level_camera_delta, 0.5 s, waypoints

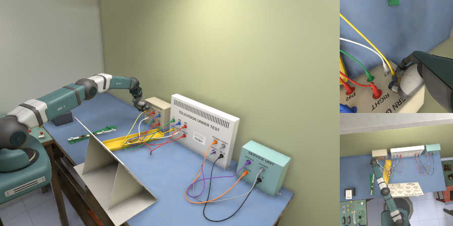R -119 611 1301, 73 67 12, -61 56 56, 0, tips 19 36 106, 19 56 108, 7 45 63. Base. Camera 720, 2 43 90, 100 -5 0

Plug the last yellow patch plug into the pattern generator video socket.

R499502500503497497510t500492500i499509500m500499503 B500500500
